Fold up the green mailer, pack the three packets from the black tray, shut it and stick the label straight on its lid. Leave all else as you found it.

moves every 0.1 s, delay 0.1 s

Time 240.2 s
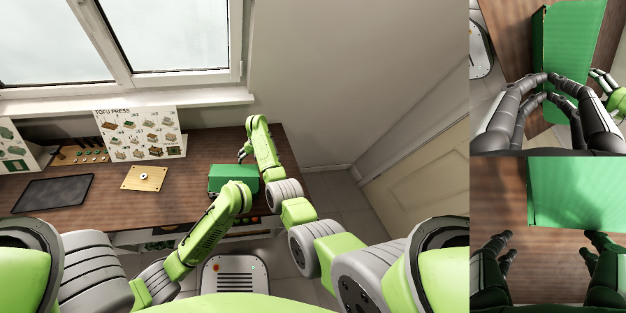C554 R522679374500600500400500490116t518436647i518567646m482564647r482436647e537619298 L499658319500590544500456590011t519514647i518486646m482488646r482513646e449633242 E500554

Ri500501499 L500471493491500500500t500526500m500472500
L500470500492500500500t500514499m500486499r500514499
Ri500499501 L500471508493500500500
Ri500498501 L500474514493500500500m500499500r500502500
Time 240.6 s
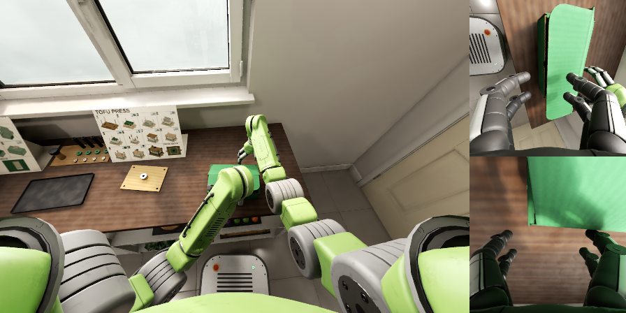C554 R522679374500600500400500490116t518436647i518568645m482564647r482436647e537619298 L499647318501594535500465594058t519538647i518463647m482462647r482537646e453628246 E500554

L500478519494500501500
Ri500497501e500500501 L500483524496500501500e513476522
Ri500497501e500501501 L500489527497500500500e512480522
Ri500497501 L500494528497500499500
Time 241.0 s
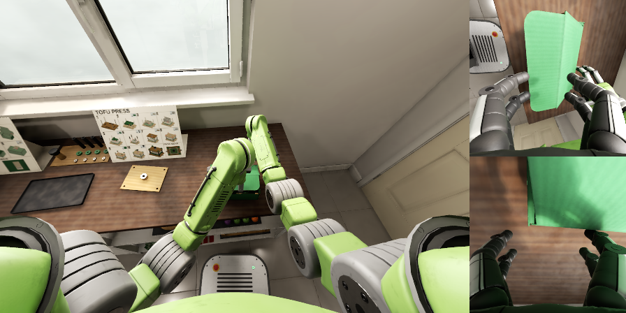C554 R522679374500600500400500490114t518436647i518566646m482564647r482436647e537620298 L499639328500597526501474597059t519538647i518462647m482462647r482538646e460616257 E500554

L500497522
L500498511500500500500
hold
hold
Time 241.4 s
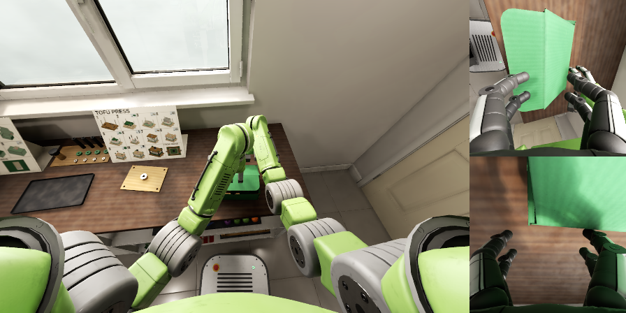C554 R522680373500600500401500490113t518436647i518564647m482564647r482436647e537620297 L499638334500597524501476597059t519538647i518462647m482462647r482538646e462614262 E500554

hold
hold
R499500499 L499508496495500500500
R499500498 L499517494489500500500
